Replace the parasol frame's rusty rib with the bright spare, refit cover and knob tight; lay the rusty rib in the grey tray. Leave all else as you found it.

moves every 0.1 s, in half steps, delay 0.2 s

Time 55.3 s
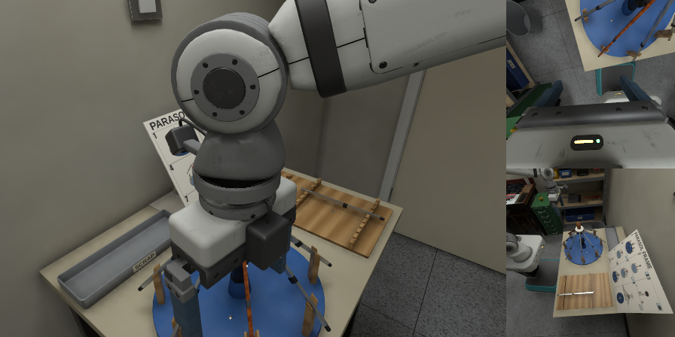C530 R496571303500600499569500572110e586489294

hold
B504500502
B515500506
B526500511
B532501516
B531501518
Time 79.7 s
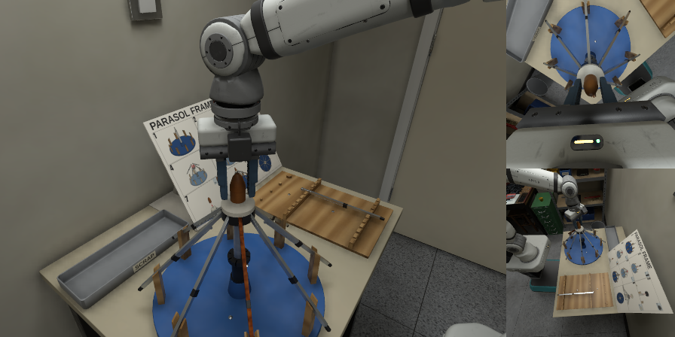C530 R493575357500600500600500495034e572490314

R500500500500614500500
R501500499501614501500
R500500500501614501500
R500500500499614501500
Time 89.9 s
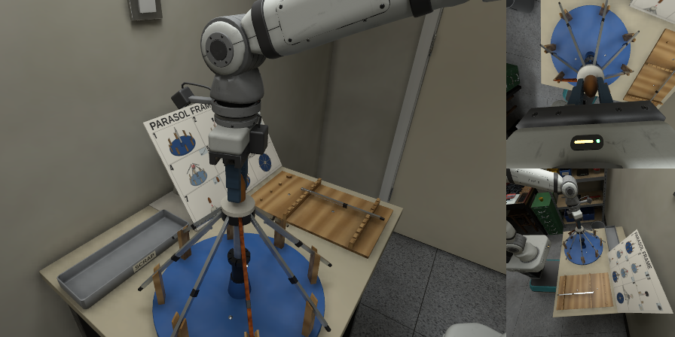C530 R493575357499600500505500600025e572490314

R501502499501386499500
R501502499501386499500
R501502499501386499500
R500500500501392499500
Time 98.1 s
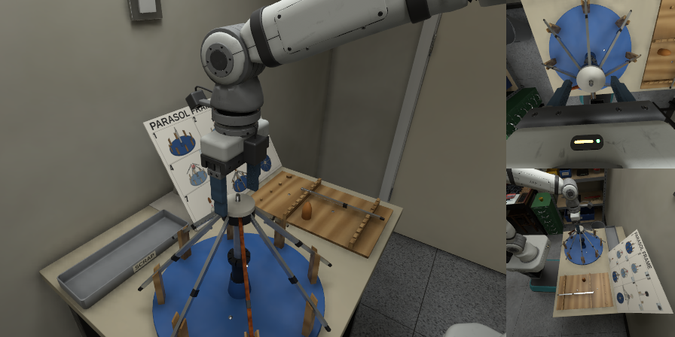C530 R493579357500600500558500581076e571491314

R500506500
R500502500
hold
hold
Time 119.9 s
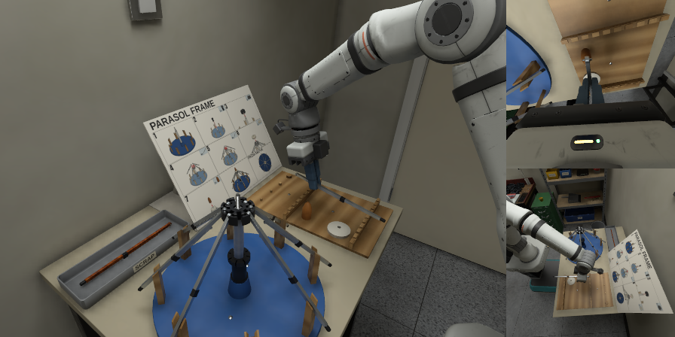C530 R537607412521597487569495572005e566504350

R455442417513518510500
R457442418516518510500
R454442418516518510500
R454442418517518511500
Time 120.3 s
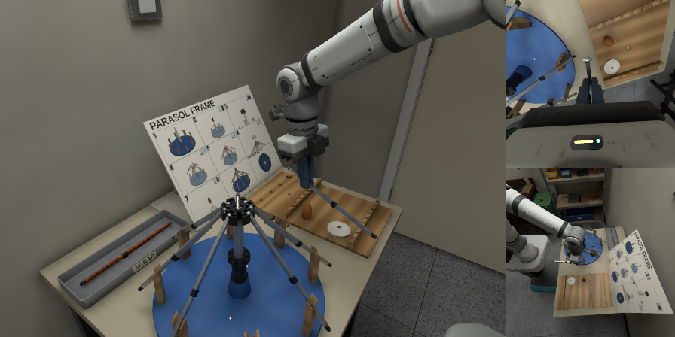C530 R526593392512599497579492561005e571494331

R453444420517518511500
R451446418517520511500
R450446417517520511500
R448450418517520511500
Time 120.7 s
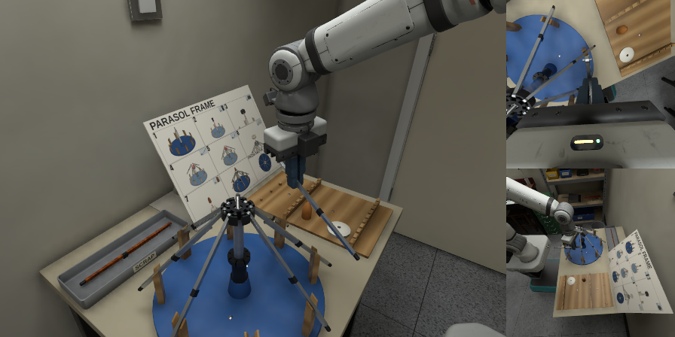C530 R516581375505599509588491548005e579489315

R447452417519520513500
R445460416520522514500
R445470416520522514500
R448492424517520511500
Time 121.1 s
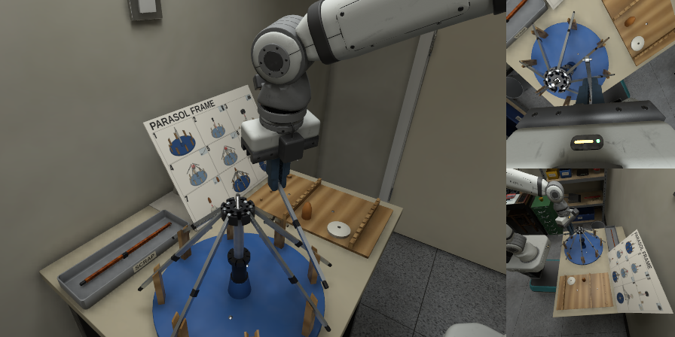C530 R507573359499598522594493535005e586488306

R453514437516518510500
R463544455514518511500
R474566469513516510500
R487568485509510506500
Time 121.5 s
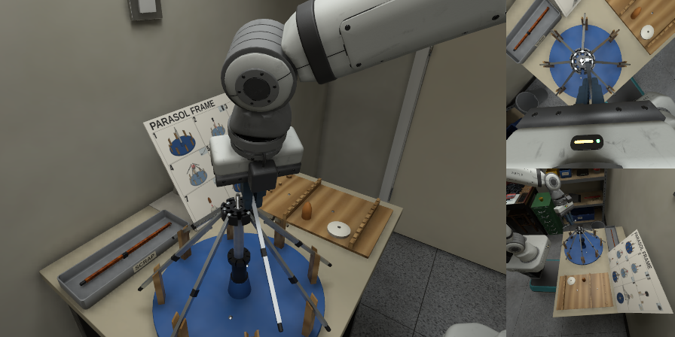C530 R497575345496594534598497521005e585488304

R494558494504504504500
R501540499
R501526499
R500514500500502500500
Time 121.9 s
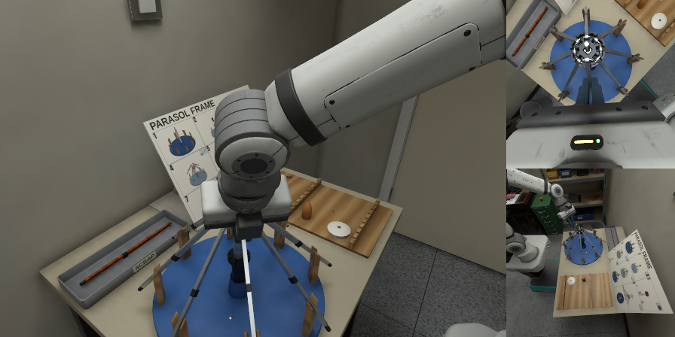C530 R496588343494592539599500516005e579488305

R500508500
R500504500500500500500
hold
hold
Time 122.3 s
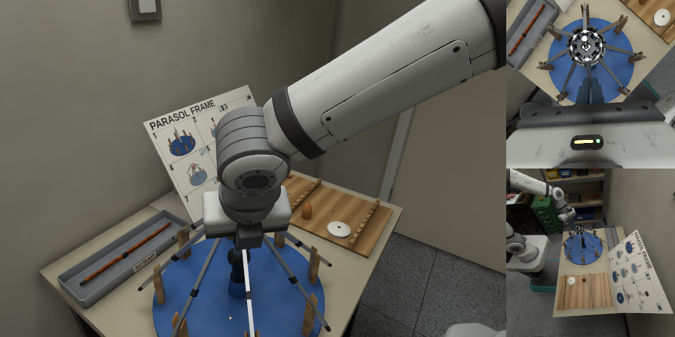C530 R496590343494592539599500515005e578489305

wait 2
R499500501
R499504501
R500508500
R501512499
R500512500
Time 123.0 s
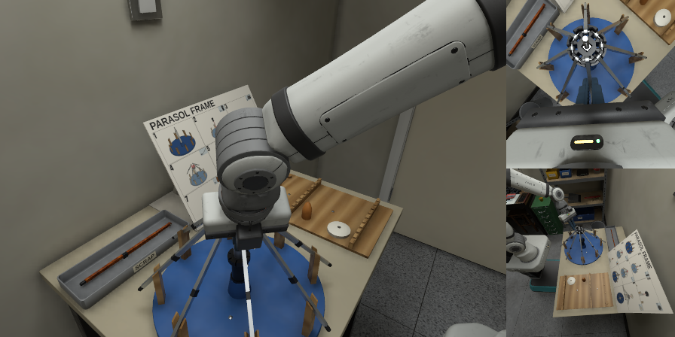C530 R496591343494592539599500515005e577489305

R500512500
R500510500
R500510500
R500512500
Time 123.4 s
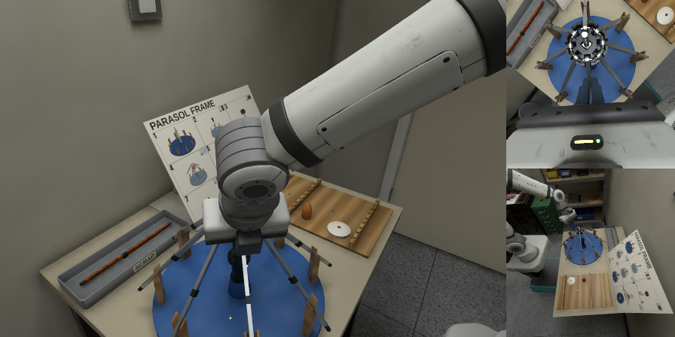C530 R496593343494592539599500515005e576489305

hold
R500504500
R500500500
hold
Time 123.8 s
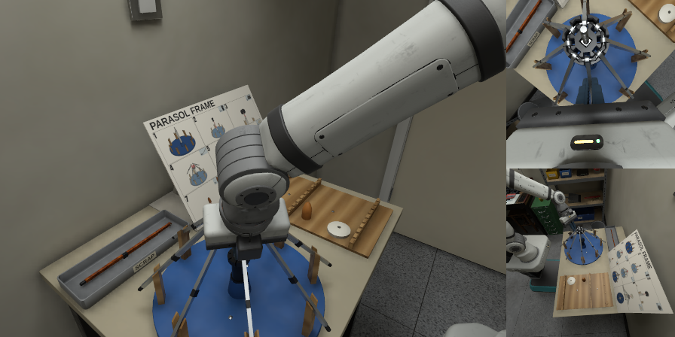C530 R496595343494592538599500515005e575489306

hold
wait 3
R500500500
R500500497
hold
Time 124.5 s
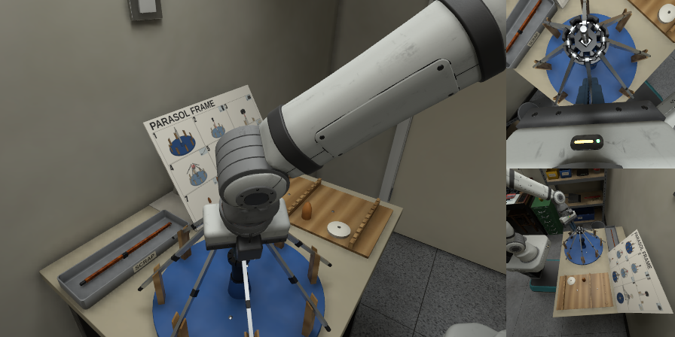C530 R496595343494592538599500515005e575489306

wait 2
R500496500
R501494501
R501498501
R501506501
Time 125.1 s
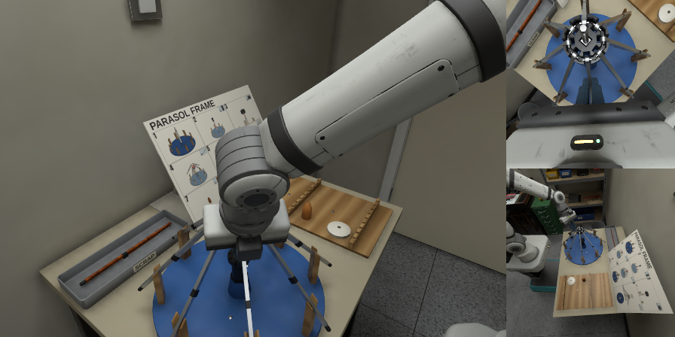C530 R496594343494592539599500515005e575489305

hold
hold
R500500500
hold
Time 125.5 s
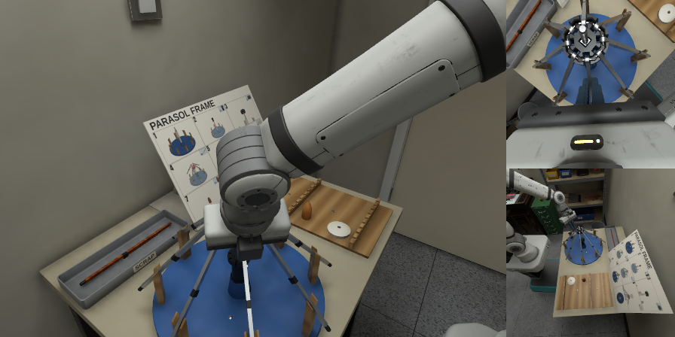C530 R496595343494592538599500515005e575489306

hold
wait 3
R501500499
R500500497
R500500497
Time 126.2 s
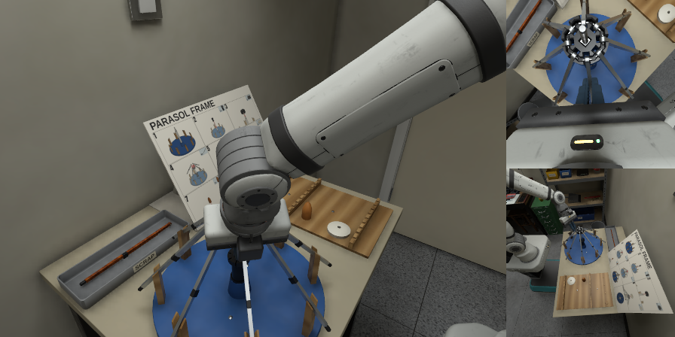C530 R496595343494592539599500515005e575489305

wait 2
R500498497
R499496496
hold
R500502497
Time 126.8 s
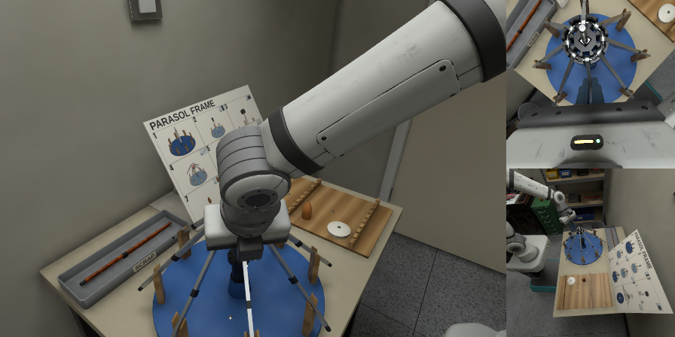C530 R496595343494592538599500515005e575489305

R500500497
R500498497
hold
hold
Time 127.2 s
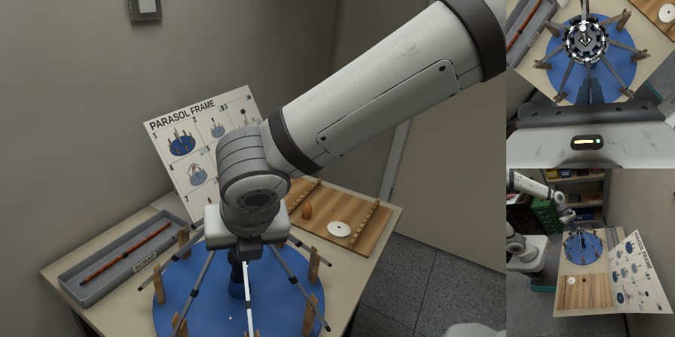C530 R496595343494592538599500515005e575489305

hold
hold
R500498494
hold
R500498492
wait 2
R500498497
R499498501500500500515
hold
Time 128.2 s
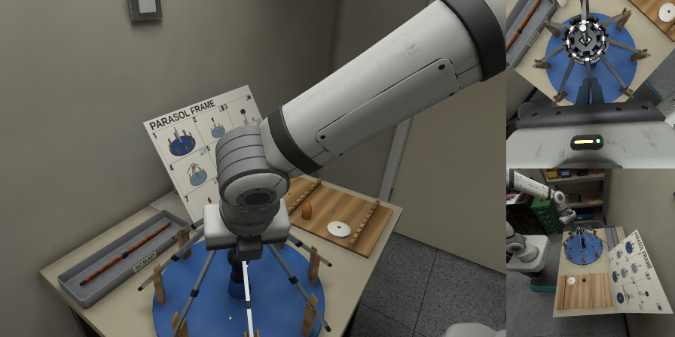C530 R496595343494592538599500515005e575489305

hold
hold
hold
hold
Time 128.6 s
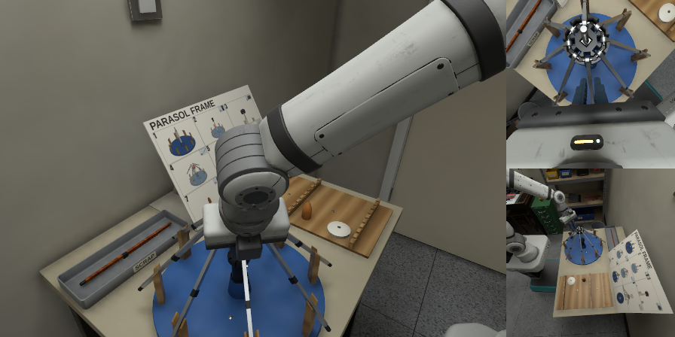C530 R496594343494592538599500515020e575489306

hold
R500494500
R500488500
R500476500
R501464501
R507442504500496500500
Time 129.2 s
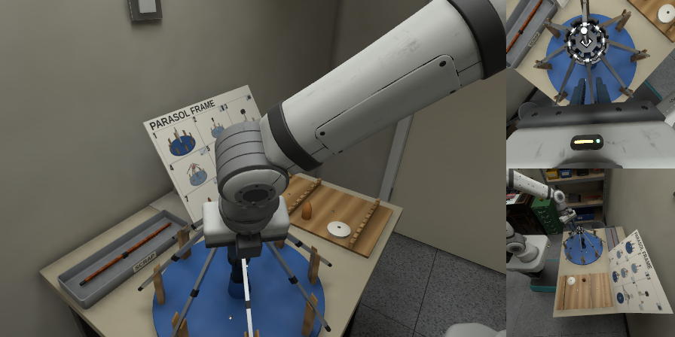C530 R496593343495592538599500515020e576489305

R516426510497492497500
R534426519496488496500
R553442532493484496540
R571468547491480494540
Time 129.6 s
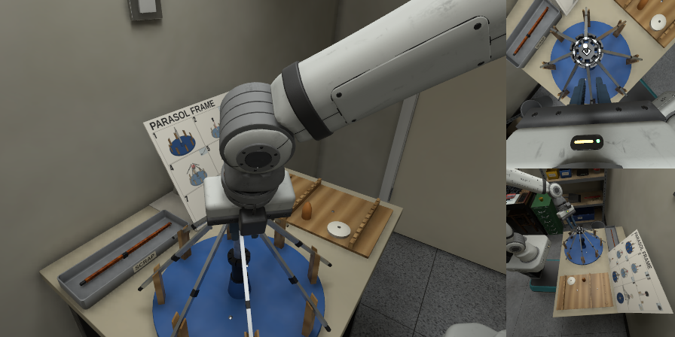C530 R498580344494593537598499519020e586487304

R581492560490476493540
R584518566489476492540
R583532570489476492539
R578544569490476493500
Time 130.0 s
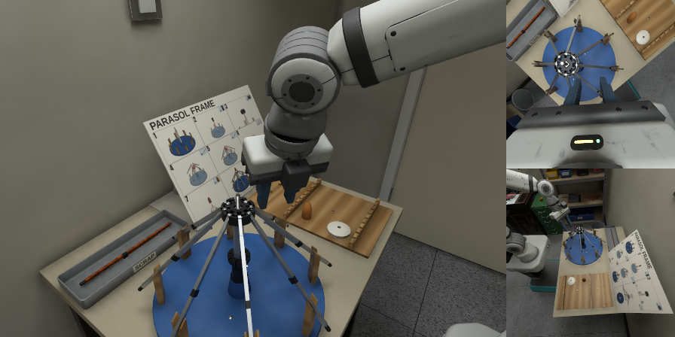C530 R513575355492595529594497534044e597487300

R574550570490476493500
R570556569491476492500
R566562570490476490500
R561568569489476492500
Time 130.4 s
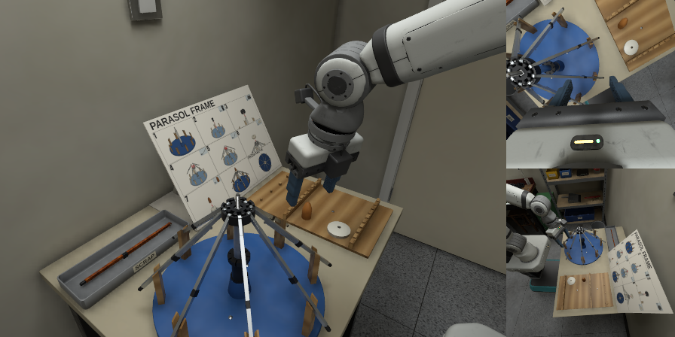C530 R529584370492598520586497550078e594487301

R559570569490476493500
R556572569490476493500
R554576567490474493500
R549582567489474492500
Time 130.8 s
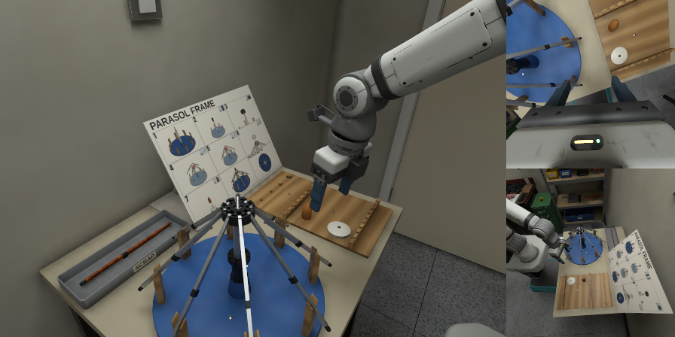C530 R543600386494599510575498566078e586488315

R544582563491476492500
R534580556493480493500
R529576545494484494500
R516562530496490496500
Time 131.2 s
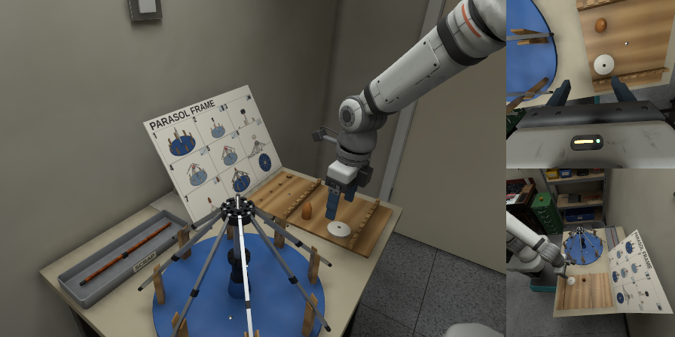C530 R551614398498600503563499577078e580494335

R507542515
R503520506500498500500
hold
hold
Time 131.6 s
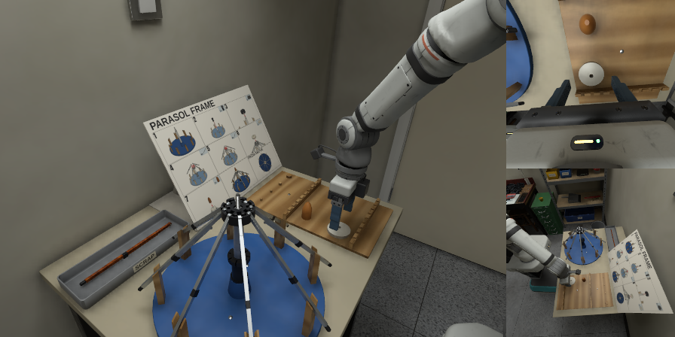C530 R554626403500600500559500581078e577499345

R499500499
hold
hold
R500518500
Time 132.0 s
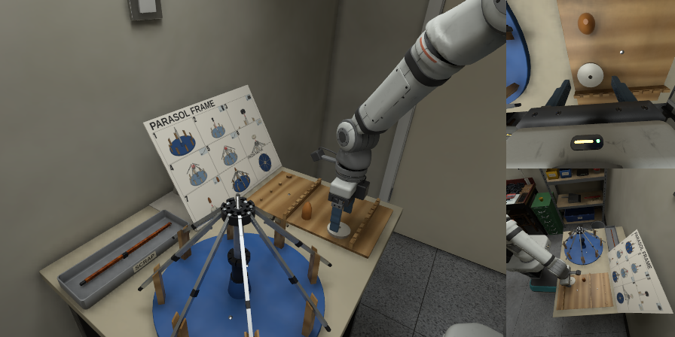C530 R554626403500600500558500581078e577499345

R500534500
R500536500
R500524500
R500514497
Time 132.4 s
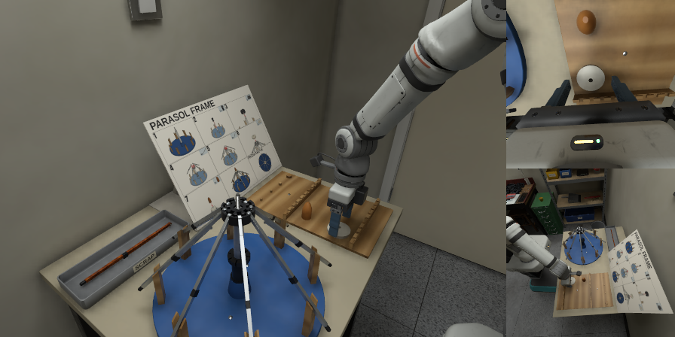C530 R554632403500600500558500581078e576501349

R500508500
hold
hold
R500500500500500500467
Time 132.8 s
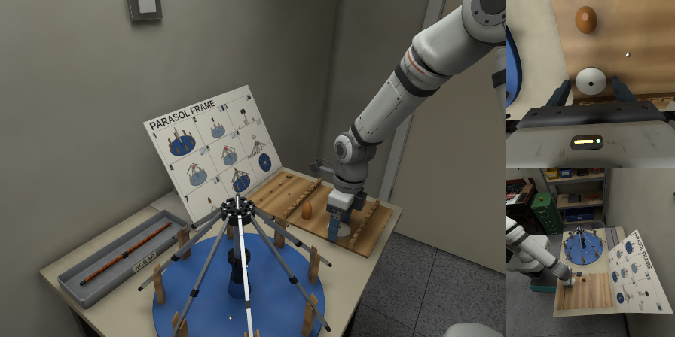C530 R554634403500600500558500581078e575502350

hold
hold
hold
hold
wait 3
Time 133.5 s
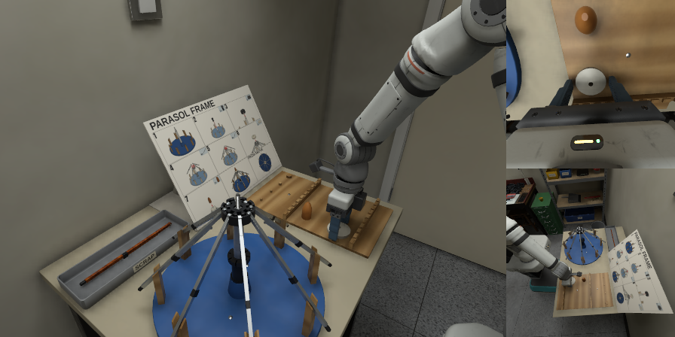C530 R554634403500600500558500581058e575502350

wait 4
R500496500
R500490500
R500482500
R499474499
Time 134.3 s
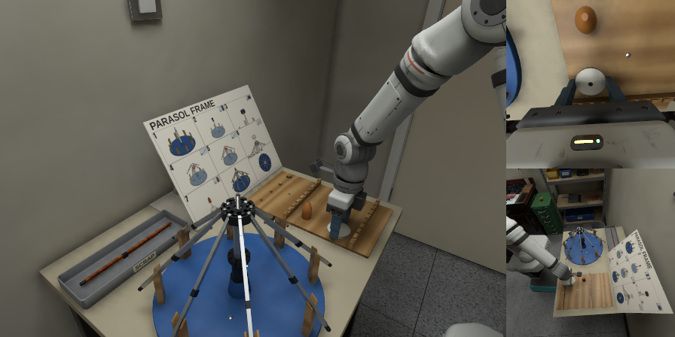C530 R554633403500600500558500581057e575501350

R490456493
R481436485
R466416475
R453408465
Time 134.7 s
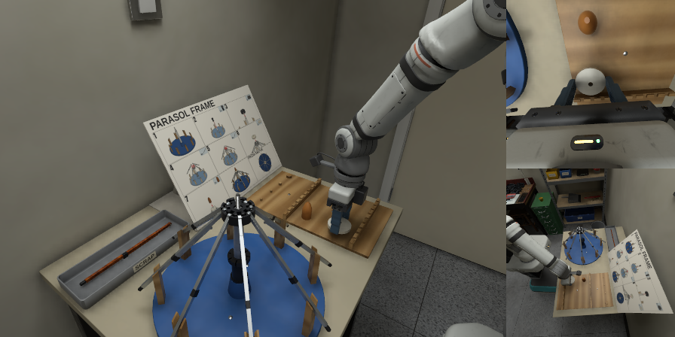C530 R552624402500600500558500581057e577498343

R446408458
R442412454
R439416454
R435418453500500500500
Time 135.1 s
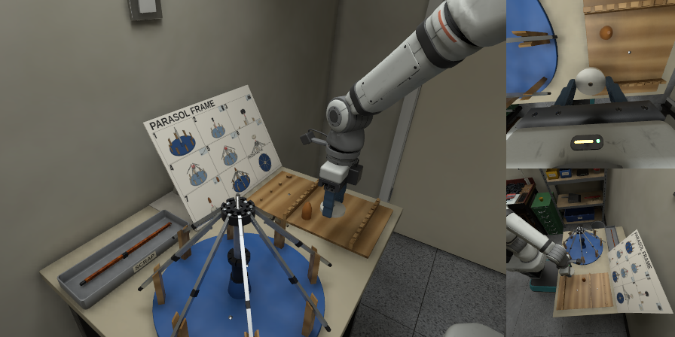C530 R542605393500600500558500581057e579492328

R433422451
R432424450
R429426447
R427428446
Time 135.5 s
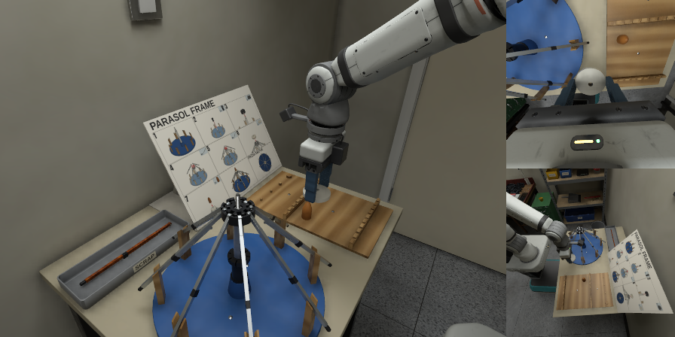C530 R530590384500600501558499581057e581489318

R426434444
R423438444
R420444441
R419452440
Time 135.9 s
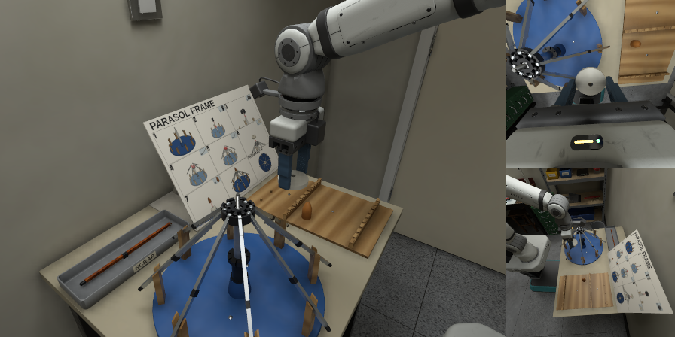C530 R514576372500600500558499581057e580489313

R423468444
R435488453
R456512468
R474526483
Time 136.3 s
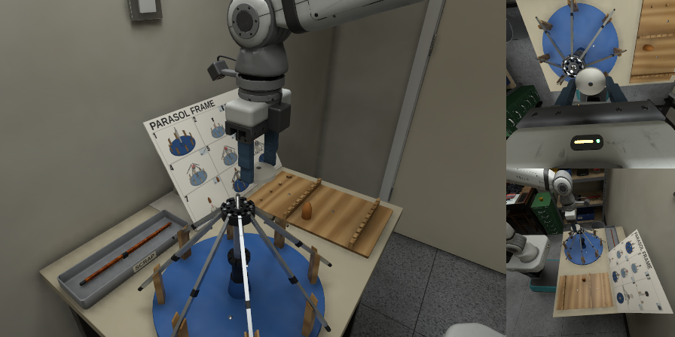C530 R498567360500600500558499582057e575490313

R490526493
R497518497
R500510500
R500506500
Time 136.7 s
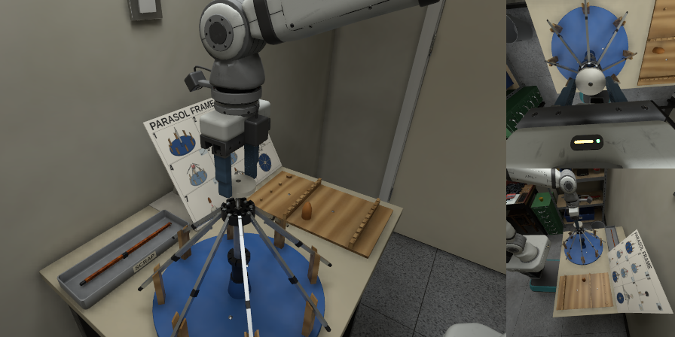C530 R493571357500600500558500581057e572490313

R500504500
hold
hold
hold
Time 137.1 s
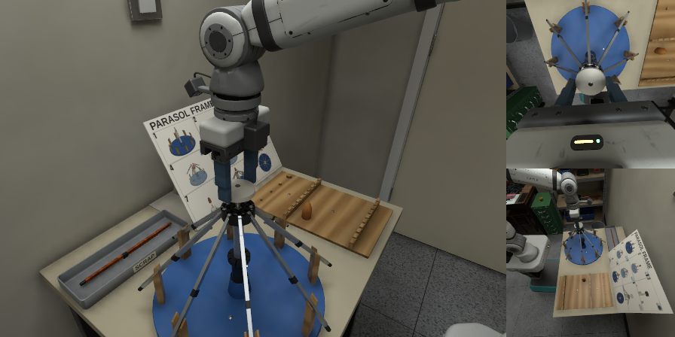C530 R493573357500600500558500581057e572490314

hold
R499498501
R500502503
R500508503
R500510500
R500510500
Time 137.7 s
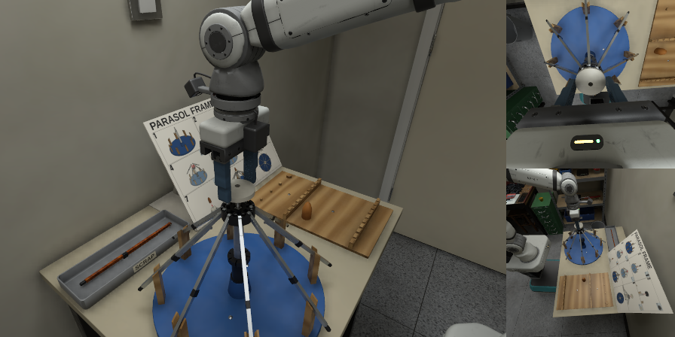C530 R493573357500600500558500581057e572490314

R500510500
R500512500
R501512499
R501512499
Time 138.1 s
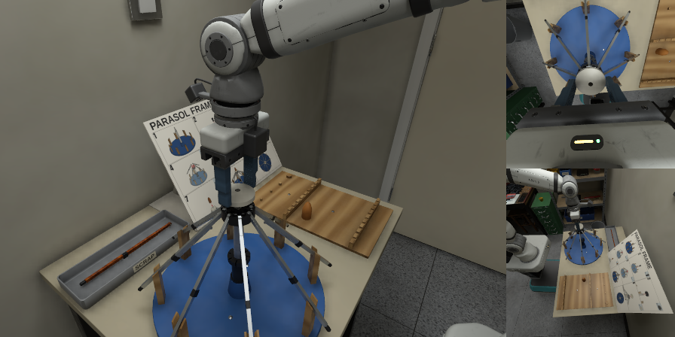C530 R493576357500600500558500581057e571491314

R500512500
R500512500
R500510500
R500510500
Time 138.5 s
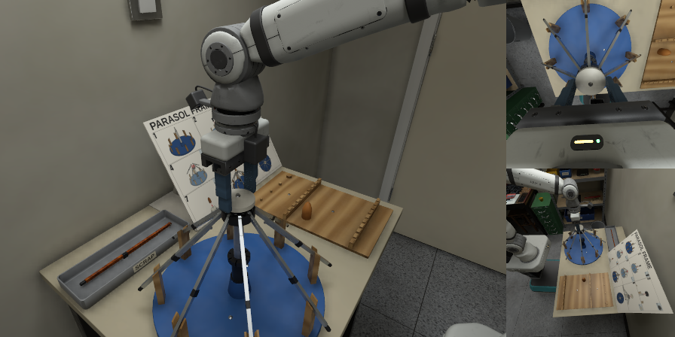C530 R493578357500600500558500581057e571491315

R500510500
R500506500
hold
hold
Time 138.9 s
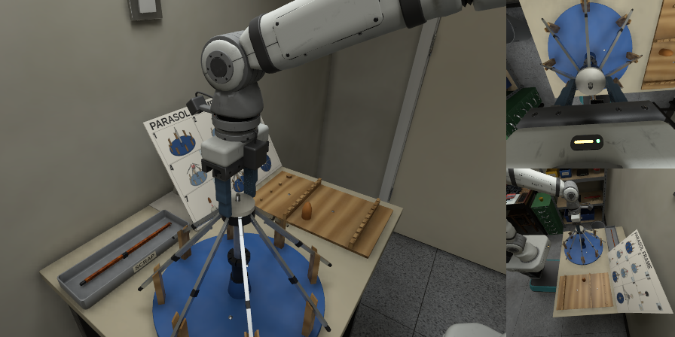C530 R493580357500600500558500581057e570491315

R500500500500500500515
R500498500
R500492500
R500486500
R500478500
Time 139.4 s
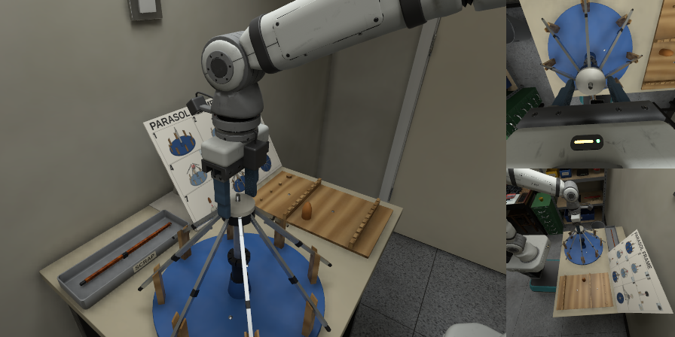C530 R493580357500600500558500581071e570491315

R501468501
R504454507
R511448517500498500500
R526460537500494500500
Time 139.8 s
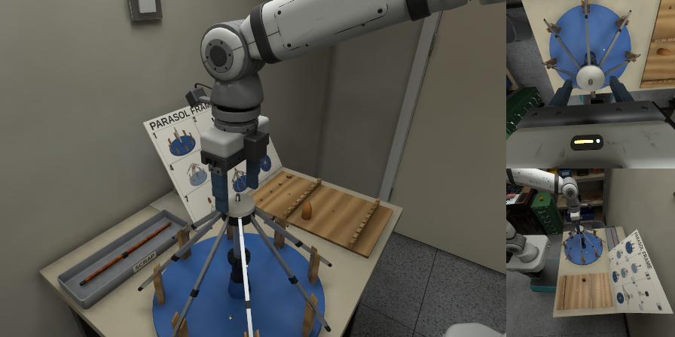C530 R493573357500600500558500581072e572490314

R540480556500492500500
R550506574500490500500
R556528583500488500474
R559544583501488499500
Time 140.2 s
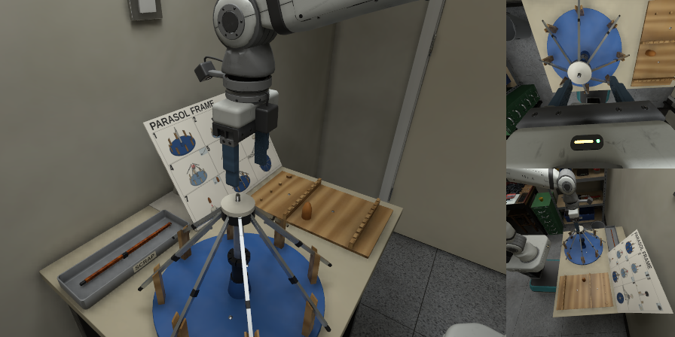C530 R499568366500600500554500584072e575490316

R556552580501488499500
R556558577501488499500
R554562576500488500500
R554564573500488500500
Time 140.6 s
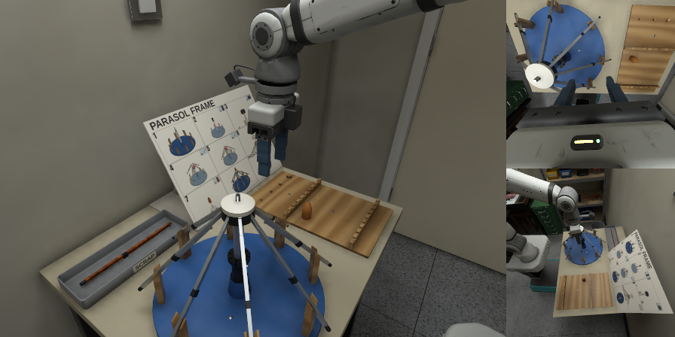C530 R511577383500600500547500589050e574491322

R553566572501488499500
R550570569501488499500
R550572566500488500500
R547576563500488500500
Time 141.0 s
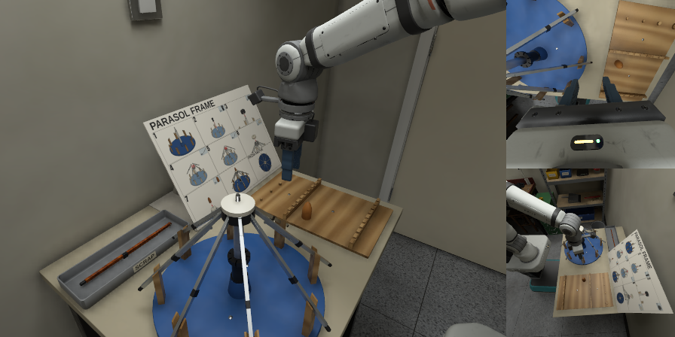C530 R522591399500600500538500592046e572495333

R544578560501488499500
R539578552501488499500
R531572539501490501500
R520556525
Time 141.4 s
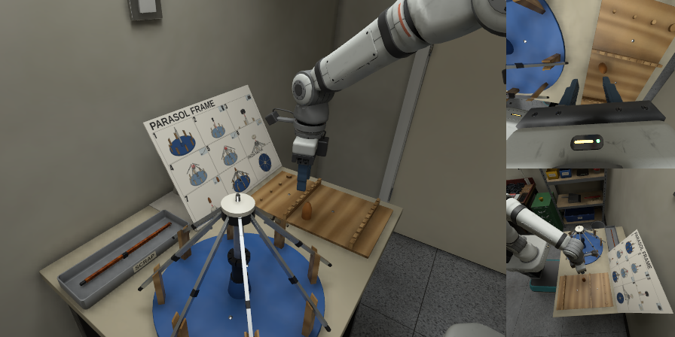C530 R532607412500600499530501595046e570500345

R510540513
R503520503501500499500
hold
hold
